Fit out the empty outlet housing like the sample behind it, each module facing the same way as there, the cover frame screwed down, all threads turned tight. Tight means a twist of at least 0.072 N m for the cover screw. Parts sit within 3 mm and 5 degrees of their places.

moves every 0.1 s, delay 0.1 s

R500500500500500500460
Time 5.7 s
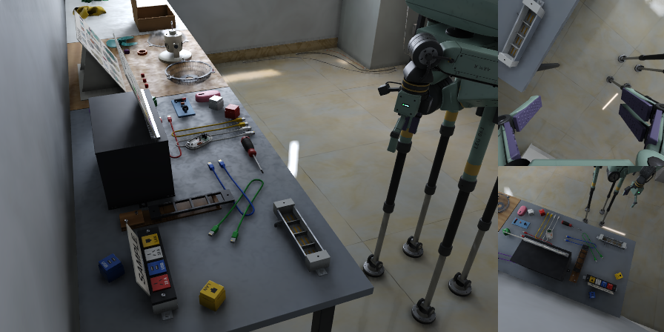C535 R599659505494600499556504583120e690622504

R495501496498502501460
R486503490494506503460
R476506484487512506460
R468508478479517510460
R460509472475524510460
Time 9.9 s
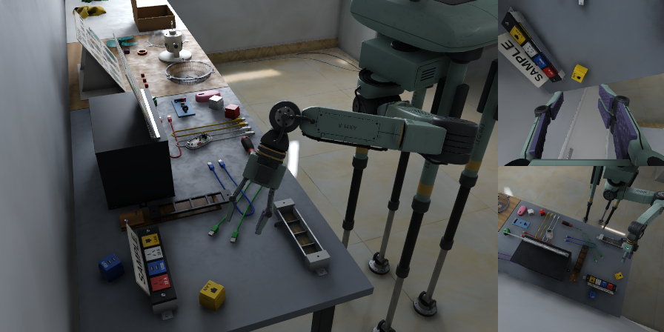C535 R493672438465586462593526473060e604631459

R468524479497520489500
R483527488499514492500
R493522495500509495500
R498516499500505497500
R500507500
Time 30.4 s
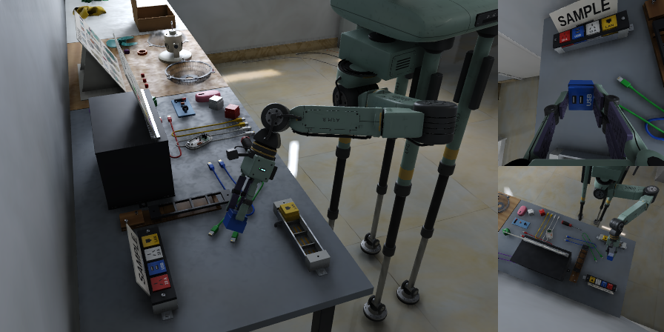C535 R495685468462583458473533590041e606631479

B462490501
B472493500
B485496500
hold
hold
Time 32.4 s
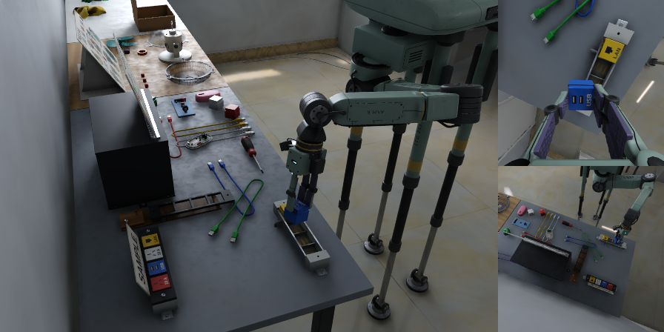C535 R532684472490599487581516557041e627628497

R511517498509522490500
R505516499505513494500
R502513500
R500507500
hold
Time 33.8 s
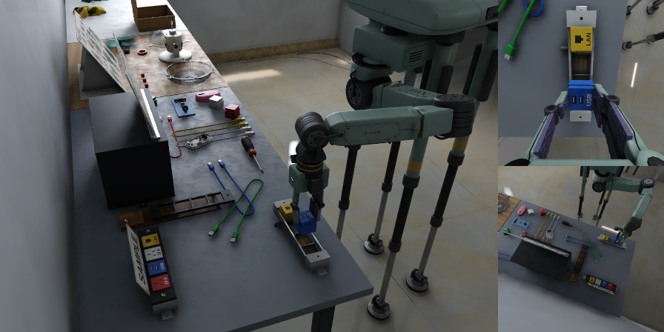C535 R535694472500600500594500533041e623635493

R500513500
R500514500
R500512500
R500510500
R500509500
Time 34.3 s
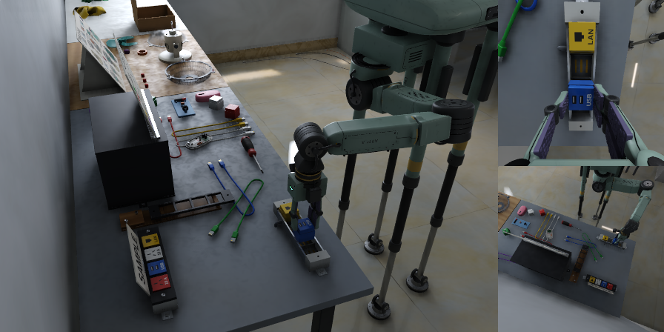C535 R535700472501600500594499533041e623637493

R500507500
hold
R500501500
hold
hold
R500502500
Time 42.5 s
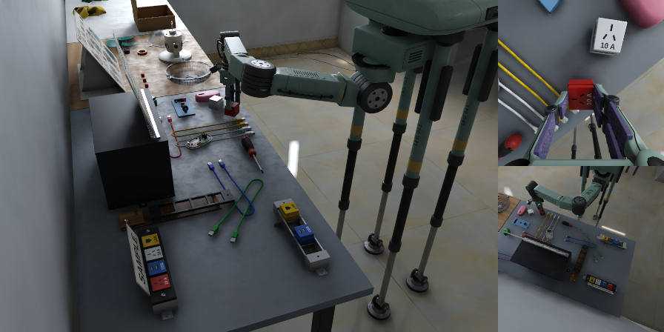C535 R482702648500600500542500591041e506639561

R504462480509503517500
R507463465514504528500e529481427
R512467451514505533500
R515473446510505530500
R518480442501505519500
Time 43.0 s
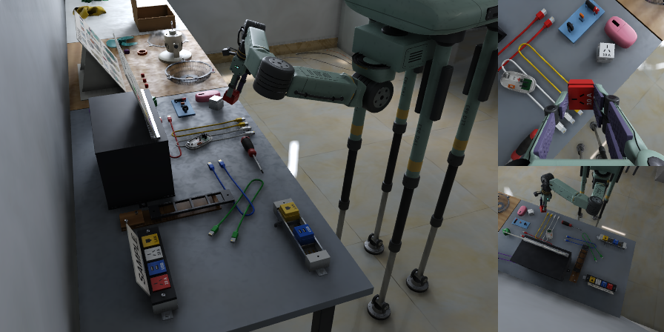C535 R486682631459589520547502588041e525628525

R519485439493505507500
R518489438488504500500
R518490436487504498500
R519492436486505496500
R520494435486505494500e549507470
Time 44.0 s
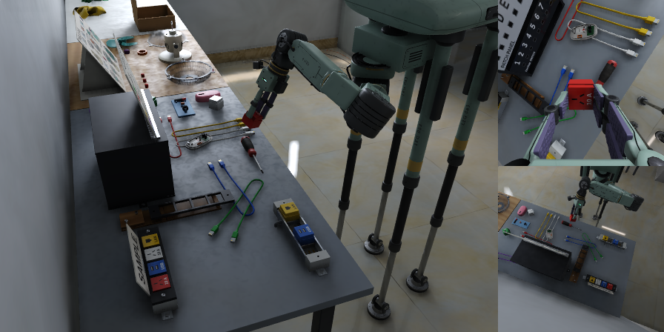C535 R507672563460591495565532569041e580634489

R519501434488506495500
R520501434487506495500
R520502435486506496500
R519503434486506497500e559504507
R519504434486506497500e560503510
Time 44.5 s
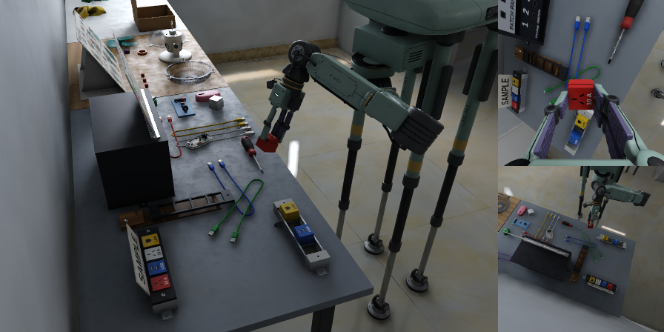C535 R517672528464591478574542553041e611642488

R520504434486506497500
R519506435486505497500
R519508436487504495500
R519509436490504493500
R519512437500504487500
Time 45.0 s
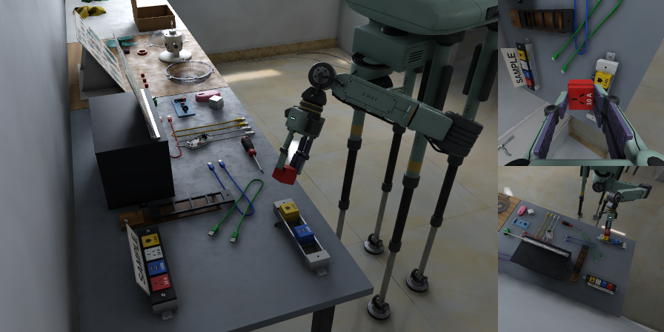C535 R528675493467585460581547534041e633648495

R519516438511504482500
R518519445522505479500
R516521454528505479500e471486489
R512523465524504484500e472489490
R507524476514503491500e482495494
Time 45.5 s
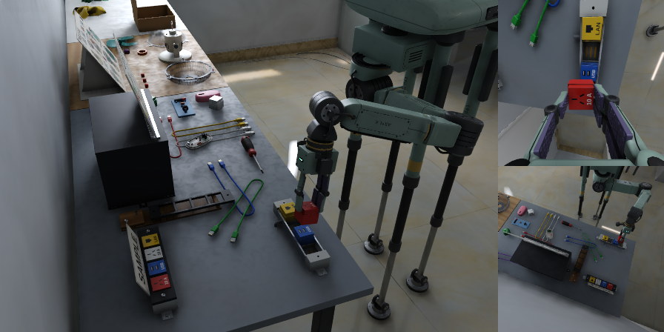C535 R537683466492599486593512535041e628645493

R503521488506502496500e492495498
R500515497e497494500
R500508500e501497501
hold
hold
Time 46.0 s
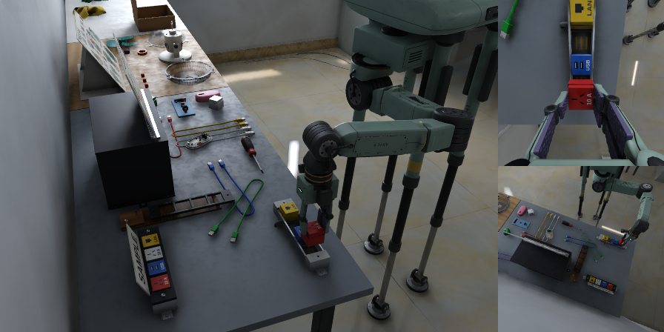C535 R539692460500600500595500533041e623643492

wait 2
R499503502
R499506503
R500510502
R500512501
R500513500
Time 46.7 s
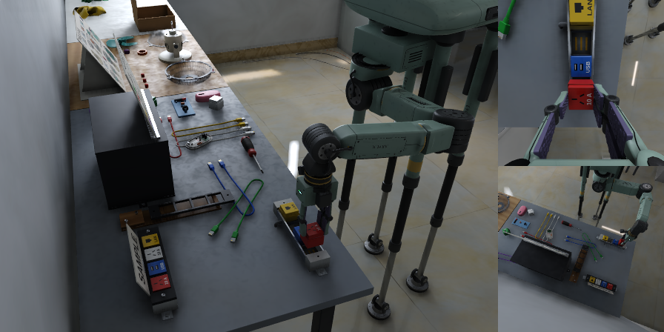C535 R539696460500600500595500533041e624645491

R500514499
R501512499
R501510499
R500508499
R500507499
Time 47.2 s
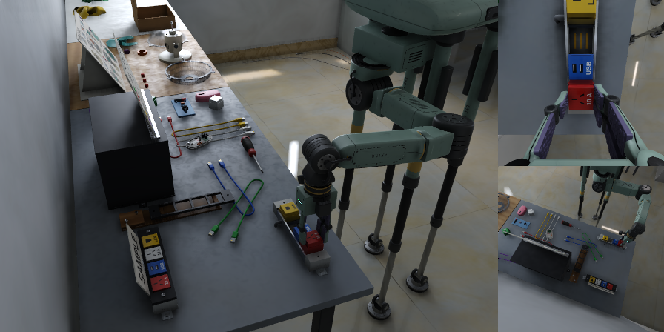C535 R540702460500600500595500533041e624647491

hold
R500501500
hold
hold
R500503500
R500506500
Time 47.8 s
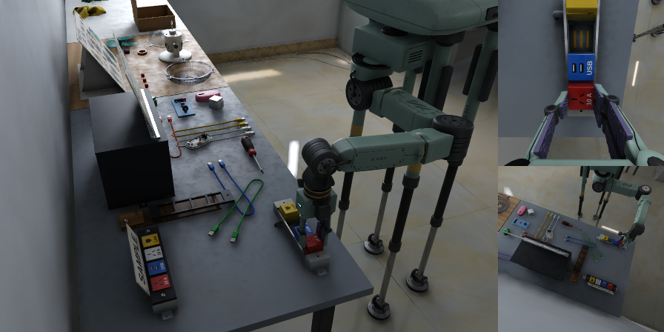C535 R539704460500600500594500533041e624648491

R500506500
R500504500500499500516
hold
hold
hold
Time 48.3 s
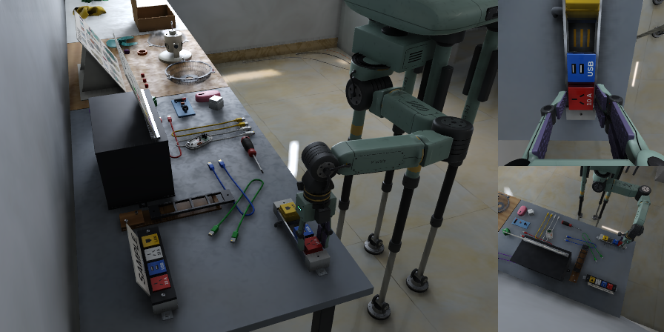C535 R539706460500600500594500533056e624649491

hold
hold
R500490500
R499479502498501501504
R496468511491502506500
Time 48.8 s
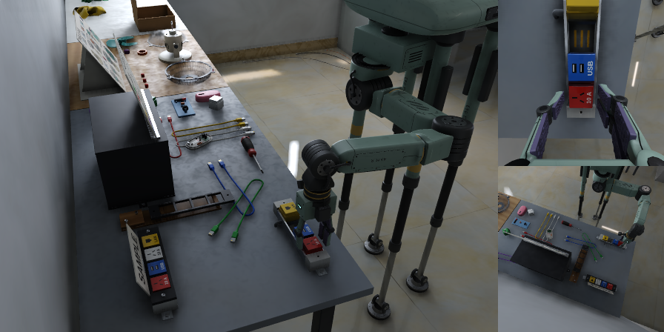C535 R539701460500600499594501533057e624647491

R492463522482503511500
R487464533473504515500
R483470542470505518500e531493517
R481476552478507515500
R480480558489507510500
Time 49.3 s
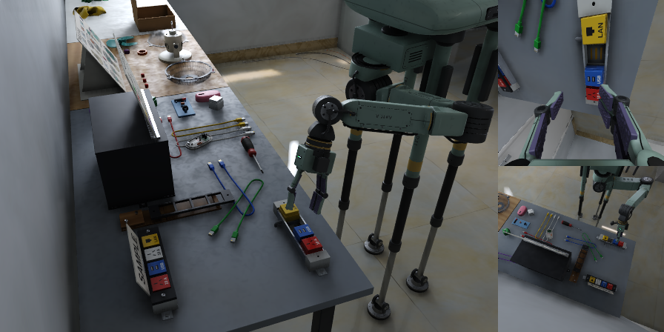C535 R533685476475589461592534519061e637641498

R480485558499508504500
R480488559505508501500
R480490560508509499500
R479491562509509497500
R479493561509509497500
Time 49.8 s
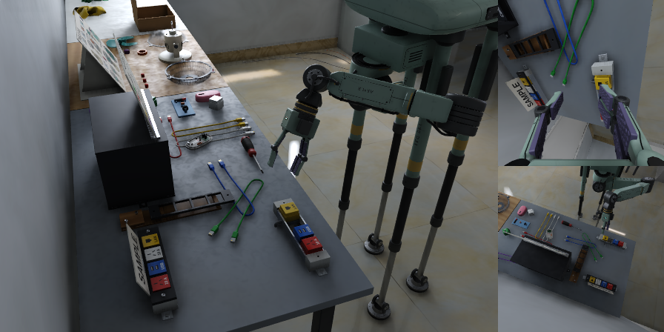C535 R522677508465587466592539506061e629635496

R479494563509510497500
R479495563508510498500
R479495561507510499500
R479496562506510500500
R479497561506510502500
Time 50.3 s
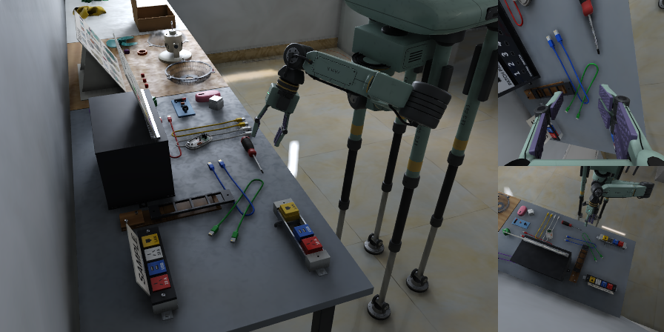C535 R510674545463592485593536494061e598624492

R479498561506510503500e441504501
R479499561505510504500e438510502
R478500562505510505500
R479500563505511506500e445497516
R480500561505510507500e441510517
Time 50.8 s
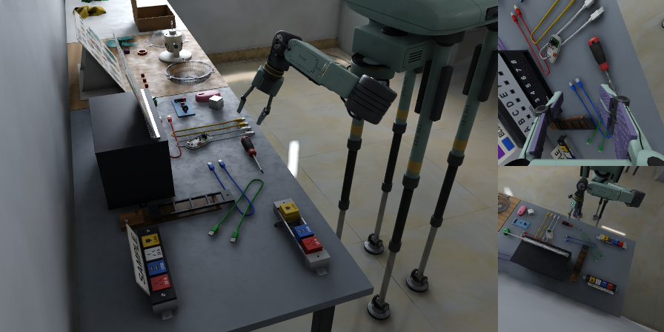C535 R500674575455590499588544482061e572624495

R479501562506510506500e440513522
R479503562505510505500
R479503562505510504500
R479504562504509502500
R479506561504508501500
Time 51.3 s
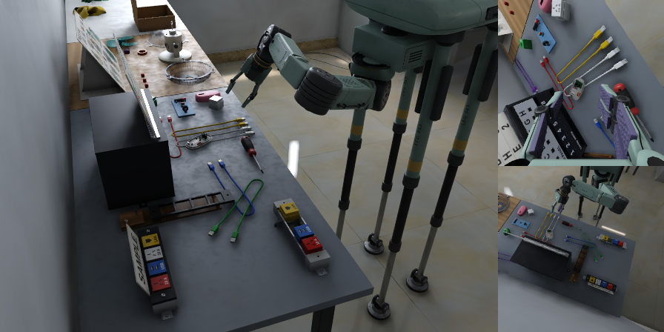C535 R488675611449585516579553470061e537624513

R479507560504508502500
R480508560504508501500
R480510559502508498500e464511546
R480512560501508496500
R481515556499507493500
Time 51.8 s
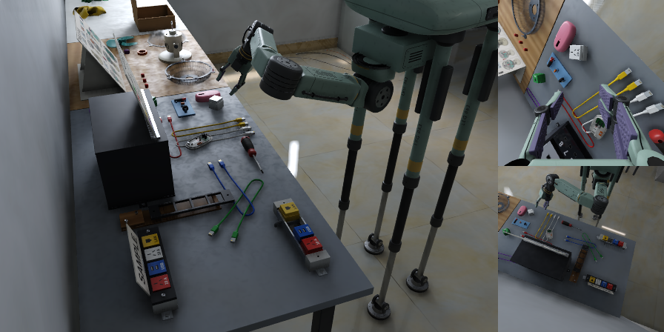C535 R477680644454585527575553461061e517628538

R483517549497505492500
R486519539496504494500
R489519528497503497500
R493516515
R497512506500501500500
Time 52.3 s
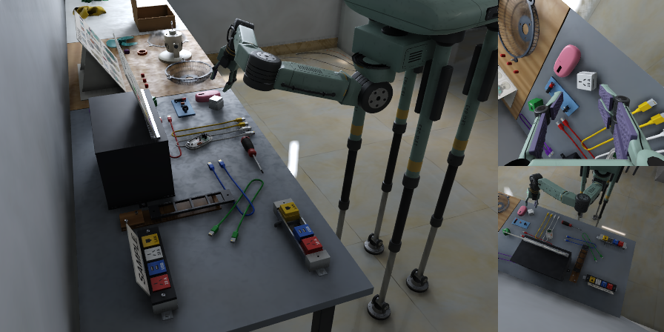C535 R471689663464590525577544454061e508633558

R499507501
hold
hold
hold
R496505502497500496500
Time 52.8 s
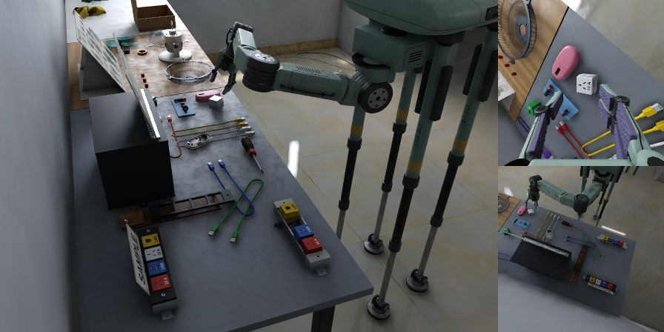C535 R471691663464590526577544454061e508634559

R492511505493500491500
R489515508489500485500
R489517509487500481500
R492518508487500482500
R495519505489500485500
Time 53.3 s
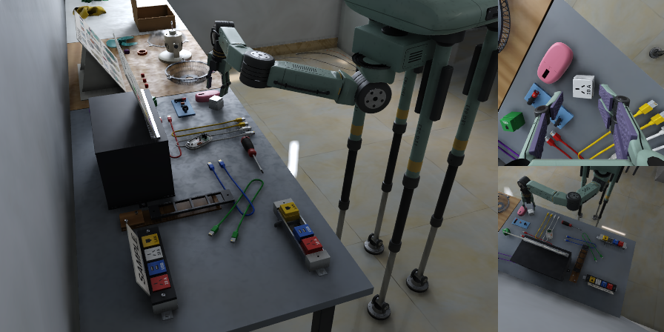C535 R466698667487599510584516448061e505638573

R497518502492500490500
R499515501496500496500
R500512500499500499500
R500509500500500500476
R500505500
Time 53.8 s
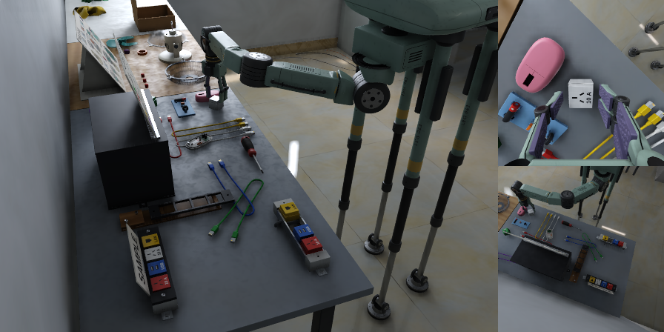C535 R465706667500600500585500447060e505644586

hold
hold
hold
hold
hold
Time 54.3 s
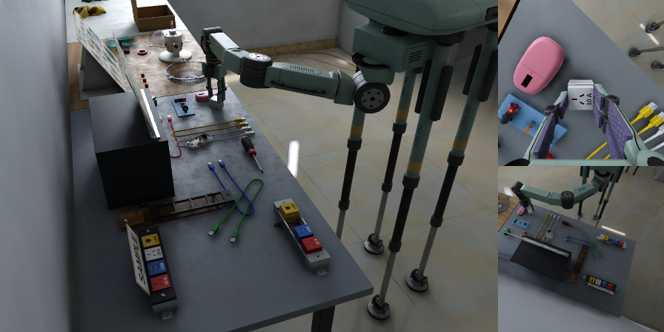C535 R465707668500600500585500447041e505644586

R500500500500500500495
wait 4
R500489500
R500478499
R500469498501499502500
R501466495503498505500
R503468486508497512500
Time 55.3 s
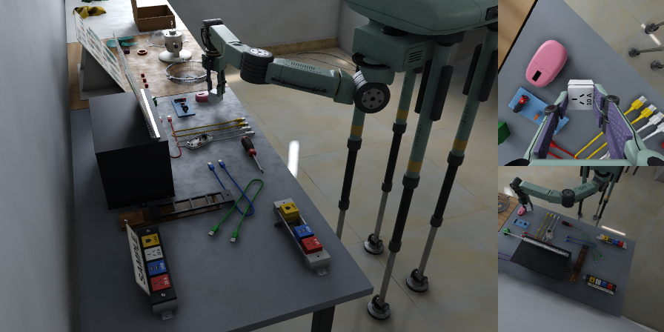C535 R465695667496600502586504449041e506638583

R506471477513497519500
R508473470516497523500
R512475462517496524500e520484420
R516478454516495524500e528488420
R520481446509494516500e530495430
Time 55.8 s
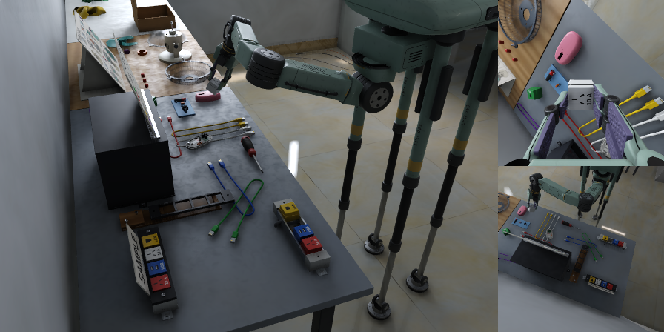C535 R469682651459588524579548461041e511629553

R522485443502493504500e525508446
R522488439498491499500e527506452
R522490436497491498500
R523492436496490498500
R522494436496490498500
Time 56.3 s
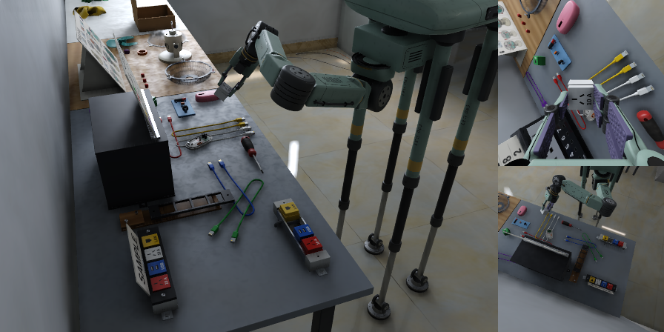C535 R482674616447583519579556475041e533628516

R522495437496490497500
R522496437496490497500
R522498436496489496500
R523499435495489495500e551508471
R523500435495489494500e551511475
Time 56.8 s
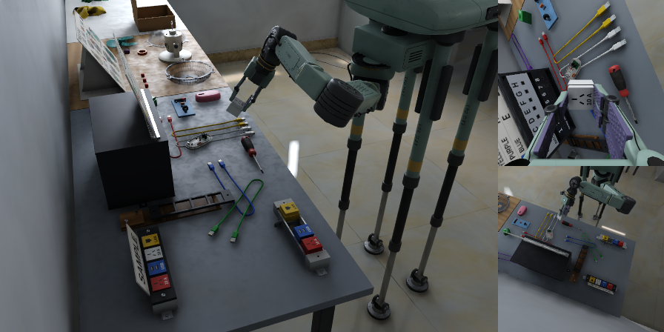C535 R493672585448585506584552487041e554629500

R523500436495489493500e552510479
R523501437495489493500e555504485
R523502435495489493500e558502489
R523503436495489494500
R523504436495489495500
